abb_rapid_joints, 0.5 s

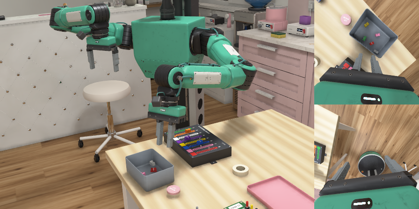R joints 113 16 -91 85 -69 97 -110, 578 -1 1047, 0 0 -100, 0 -100 0, 110. L joints 80 40 -64 64 70 -91 18, 783 383 890, 22 -1 -97, -4 -100 0, 27. Torso joints 497. Camera 1659 914 1414, -79 -50 -36, -51 86 -6
T_ROB_R: MoveAbsJ [112.6,15.9,-91.3,85.0,-68.8,96.7,-109.9], vmax, fine, tool0;
T_ROB_R: g_MoveTo 110.0;
T_ROB_L: MoveAbsJ [80.5,39.6,-64.4,63.5,70.2,-91.3,17.8], vmax, fine, tool0;
T_ROB_L: g_MoveTo 26.6;
Set_torso [497.4];

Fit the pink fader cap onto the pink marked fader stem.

T_ROB_R: MoveAbsJ [112.7,15.9,-91.3,85.0,-68.8,96.7,-109.8], vmax, fine, tool0;
T_ROB_L: MoveAbsJ [84.6,24.7,-65.5,41.0,62.4,-86.9,29.0], vmax, fine, tool0;
